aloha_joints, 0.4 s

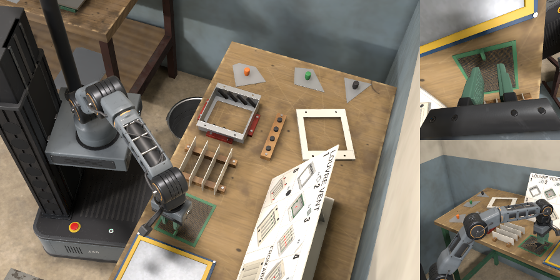R joints 51 34 61 0 85 -118, 404 -420 72, -1 1 -100, -92 39 1, 24. Torso joints 313. Base. Camera 566 -1068 1386, -6 57 -82, 99 11 1
[0.883, 0.602, 1.062, -0.003, 1.490, -2.057, 0.26, 0.313, 0.000, 0.000, 0.000]

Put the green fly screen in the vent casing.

[0.881, 0.631, 1.045, -0.001, 1.469, -2.111, 0.26, 0.313, 0.000, 0.000, 0.000]
